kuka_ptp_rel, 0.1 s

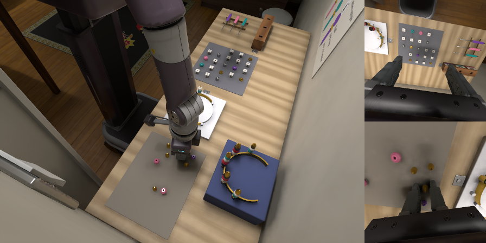R joints 19 47 67 48 -1 19 -39, 406 -311 798, -1 0 -100, -35 94 0, 23. L joints -10 23 3 134 1 20 9, 345 136 1062, 0 0 -100, 0 100 0, 94. Torso joints 832. Base. Camera 518 -566 1398, -22 49 -84, 90 44 3

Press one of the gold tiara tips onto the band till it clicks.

; hold
